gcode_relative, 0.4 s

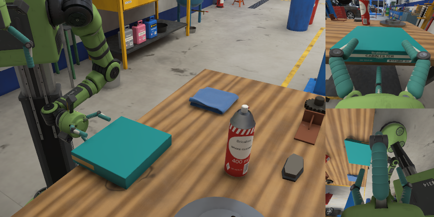R 407 68 321, 0 0 -100, 0 -100 0, 102. L 279 237 30, 71 70 0, 61 -62 50, 102. Camera 1039 291 566, -84 16 -52, 20 98 -2

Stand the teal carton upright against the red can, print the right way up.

T2 G91 G1 X0.0 Y0.0 Z0.0 A0.0 B0.0 C0.5 S61.8
